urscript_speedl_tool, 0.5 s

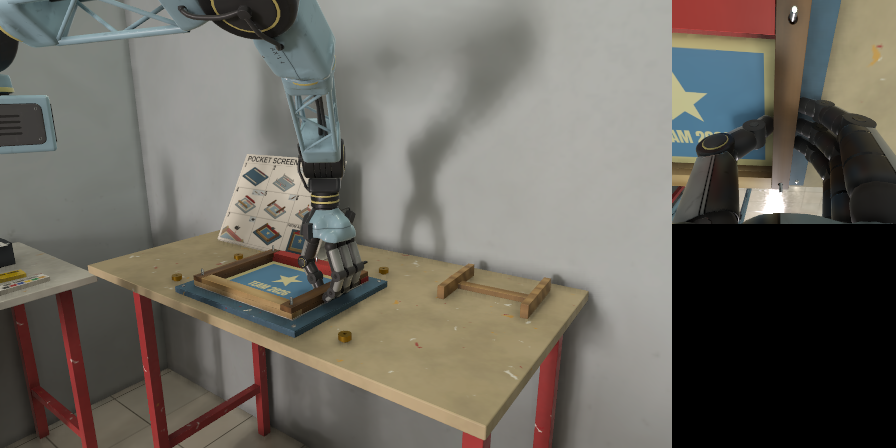R -27 391 991, 0 100 -1, 78 0 -62, 24, tips 0 -24 175, 30 24 178, 0 23 178, -30 23 178. Camera 433, -1 25 97, 100 2 0

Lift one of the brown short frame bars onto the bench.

speedl(in_tool([0.000, 0.000, -0.028, 0.00, 0.00, 0.00]), a=5)
rq_move(240)
set_thumb([0.000, 0.000, 0.000])
set_index([0.000, -0.004, -0.001])
set_middle([0.000, -0.004, -0.001])
set_ring([0.000, -0.003, -0.002])
